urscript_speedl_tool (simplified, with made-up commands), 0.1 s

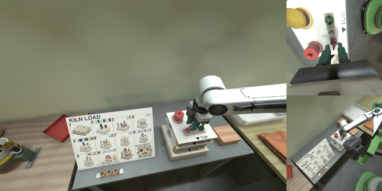R 235 453 291, 0 100 0, 17 0 -99, 25. Base. Camera 1487, 0 67 75, 100 0 0

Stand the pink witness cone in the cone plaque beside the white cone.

speedl(in_tool([0.008, 0.111, -0.174, 0.00, 0.00, 0.00]), a=5)
rq_move(79)
set_base([0.000, 0.000, 0.00])
